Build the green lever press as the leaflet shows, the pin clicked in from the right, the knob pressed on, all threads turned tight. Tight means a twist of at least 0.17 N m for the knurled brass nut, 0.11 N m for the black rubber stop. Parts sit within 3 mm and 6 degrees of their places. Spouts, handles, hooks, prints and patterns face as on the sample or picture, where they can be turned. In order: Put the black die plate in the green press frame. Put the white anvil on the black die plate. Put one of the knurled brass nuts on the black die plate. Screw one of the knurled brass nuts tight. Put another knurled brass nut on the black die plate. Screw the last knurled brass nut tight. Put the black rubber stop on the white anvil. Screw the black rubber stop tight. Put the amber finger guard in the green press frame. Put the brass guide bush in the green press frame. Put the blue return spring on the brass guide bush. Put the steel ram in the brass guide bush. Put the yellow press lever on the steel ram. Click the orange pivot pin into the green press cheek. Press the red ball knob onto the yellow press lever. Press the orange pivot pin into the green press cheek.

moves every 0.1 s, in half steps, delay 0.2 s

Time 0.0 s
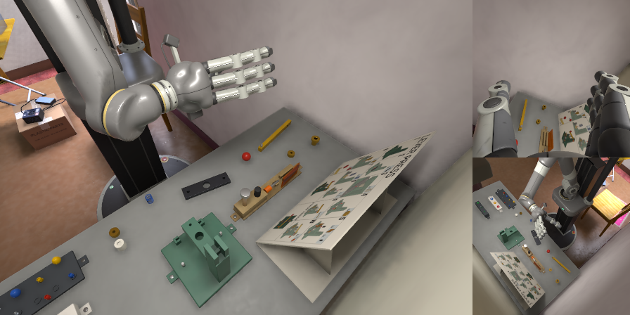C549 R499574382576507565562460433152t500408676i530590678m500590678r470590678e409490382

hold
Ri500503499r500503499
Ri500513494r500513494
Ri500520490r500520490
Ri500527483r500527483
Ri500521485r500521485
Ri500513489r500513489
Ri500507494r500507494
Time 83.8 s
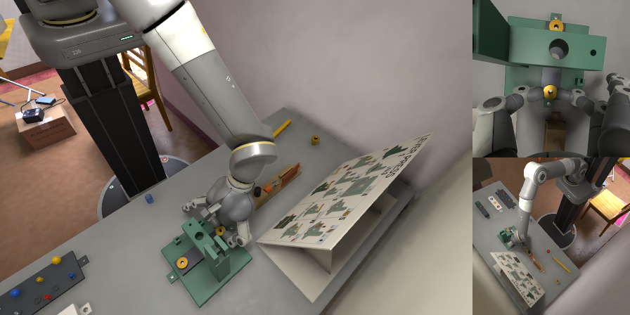C549 R488653319473594479431496572021t500475658i530608669m500519661r470609669e453507350

R499500501497500503500r500501499
R499502501494500506500
R501502501494500506500
R501502501
R499504499
R499506499
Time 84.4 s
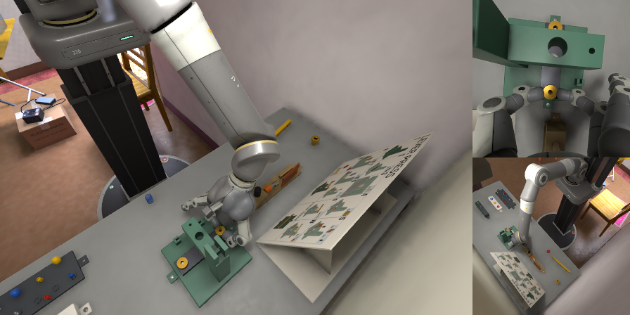C549 R488653319470593477431496572021t500475658i530610668m500519661r470610668e456508352

R500504500
R501504501
hold
R500502500
hold
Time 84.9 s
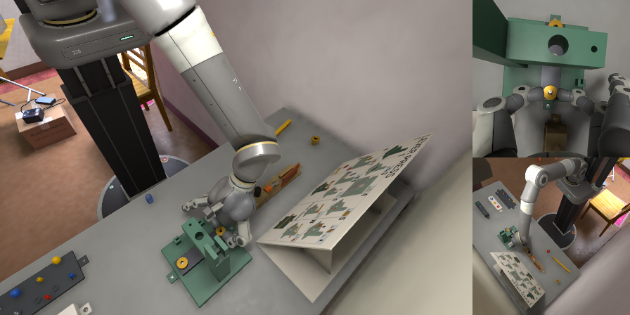C549 R488654319470592476431496572021t500476658i530610668m500520661r470610668e456509352

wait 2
Rt500501500m500499500
Rt500499500m500501500
Rt500498500m500502500
Rt500496500m500503500
Rt500495500m500504500
Rt500495500i500507495m500506499r500507495
Rt500498500i500510492m500504499r500510492
Ri500511491r500511492
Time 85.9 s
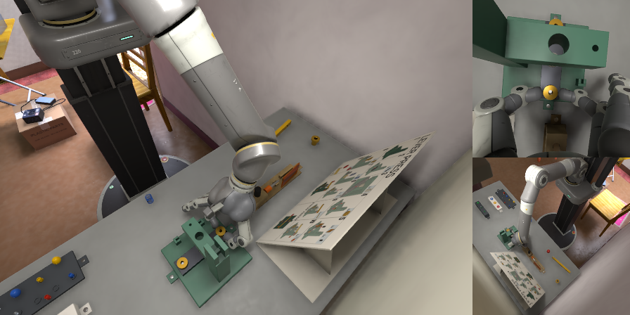C549 R488655319470592476431496572031t500471657i530612667m500525661r470612667e456509352

Ri500508494r500508494
R501500499499500499500i500505496r500504496
R504500490497500497500r500502498
R507502484497500494500i500501499r500502498
R514502494501500490500r500503497
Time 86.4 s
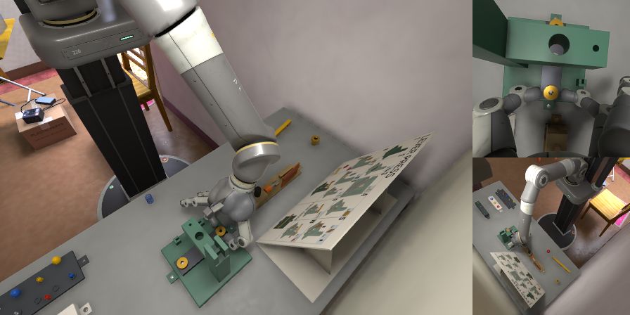C549 R489655318471592475431498572033t500470657i530624658m500527660r470621660e456509353

R521500507504500490500r500504496
R533500507507500490500r500504496
R533502507508500491500m500496499
R493502533506500494500
R454500556m500495499e493464507
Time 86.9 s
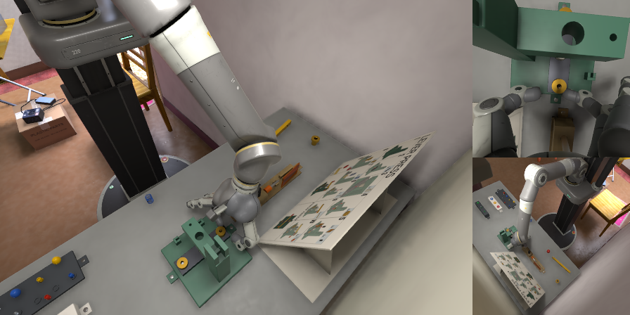C549 R494655319478595478431500573038t500470657i530624657m500531661r470621660e455509351

R459498530497500503500m500499500
R483498483493500507500m500501500
R482500458490500513500t500501500
R464498454489502514500
R450500477489502511500t500502500
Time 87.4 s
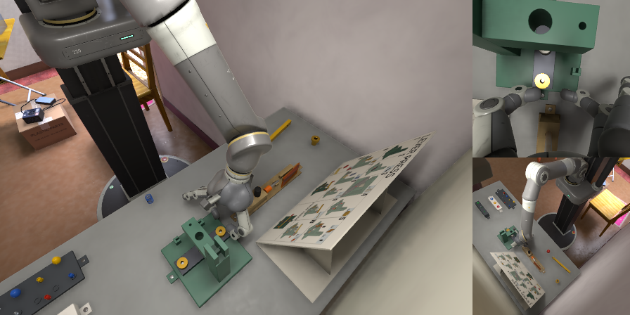C549 R490655324477594477431501572033t500470658i530624657m500526660r470621660e455505353

R457502489490500510500
R508502472t500504499
R550502448500500500500t500504499
R543500472504502496500t500501499
R516500515507500493500
